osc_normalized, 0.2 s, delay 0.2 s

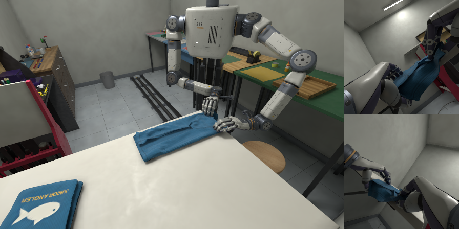R 406 121 811, 82 2 -57, 57 1 82, 1, tips 15 37 125, 21 53 126, 4 54 127, -13 50 122, -27 49 109. L 508 192 793, 47 -67 -57, -33 47 -82, 71, tips 15 -4 125, 21 -90 125, 4 -90 125, -13 -89 121, -27 -89 109. Base. Camera 1175 253 1362, -73 -36 -58, -41 91 -5

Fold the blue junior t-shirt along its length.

[0.000, 0.000, 0.000, 0.000, 0.000, 0.000, 1.00, 0.000, 0.000, 0.000, 0.000, 0.000, 0.000, 0.000, 0.000, 0.000, 0.000, 0.000, 0.000, 0.000, 0.000, 0.000, -0.036, 0.025, 0.032, 0.000, 0.000, 0.000, 0.23, 0.001, -0.076, -0.012, 0.000, 0.043, 0.000, 0.000, 0.035, 0.000, 0.000, 0.013, 0.000, -0.001, 0.022, 0.001, 0.000, 0.000, 0.000]
